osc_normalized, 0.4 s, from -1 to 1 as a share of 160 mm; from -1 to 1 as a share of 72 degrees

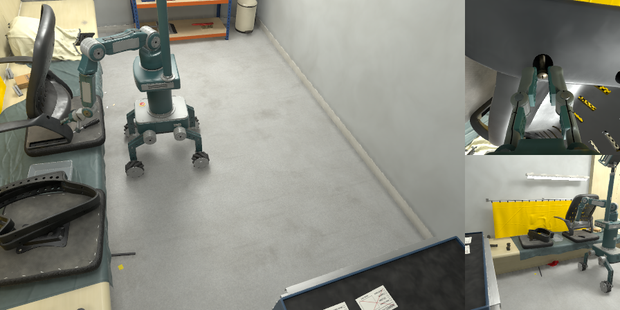R 581 244 235, 85 -17 -50, 53 39 76, 10. Base. Camera 48 1767 1569, -23 -62 -75, -96 25 9

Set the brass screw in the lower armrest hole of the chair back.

[0.028, -0.001, -0.018, 0.000, 0.000, 0.000, 0.80, 0.000, 0.000, 0.000]
